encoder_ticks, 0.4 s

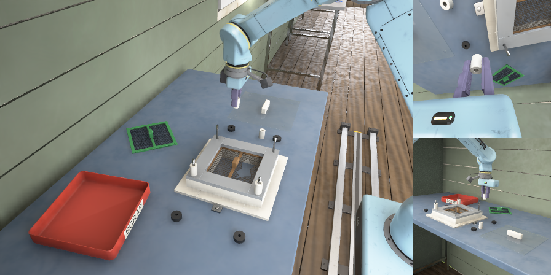R joints 32 36 14 92 -27 62 -32, 563 -216 148, 0 0 -100, 0 100 0, 18. Torso joints 488. Base. Camera 337 546 585, 31 -75 -58, -92 -38 0
2416,2462,2206,3092,1741,2759,1686,18,488,0,0,2048

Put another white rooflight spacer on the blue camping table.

2472,2542,2186,3135,1763,2616,1678,0,488,0,0,2048
